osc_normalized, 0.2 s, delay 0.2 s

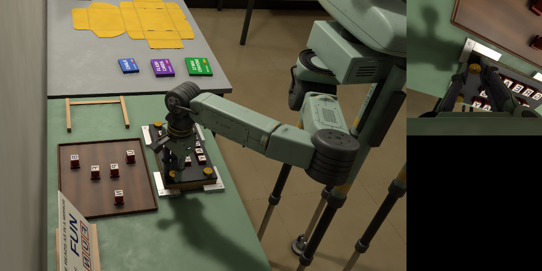R 621 58 61, 0 0 -100, 40 -92 0, 23. Base. Camera 881 838 879, -30 -71 -63, -95 28 14

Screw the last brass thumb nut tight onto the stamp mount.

[0.002, 0.000, 0.000, 0.000, 0.000, -0.703, 0.70, 0.000, 0.000, 0.000]
